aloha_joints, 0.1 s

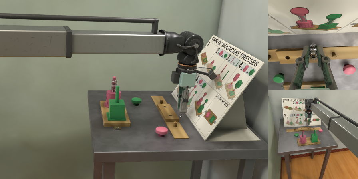R joints -9 89 275 275 0 -89 10, 1046 166 50, 0 0 -100, -1 -100 0, 17. Torso joints 624. Camera 664 -943 512, 17 93 -33, 98 -16 7
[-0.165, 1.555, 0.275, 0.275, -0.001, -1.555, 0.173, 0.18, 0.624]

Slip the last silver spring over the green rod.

[-0.170, 1.590, 0.257, 0.257, -0.001, -1.590, 0.177, 0.01, 0.624]
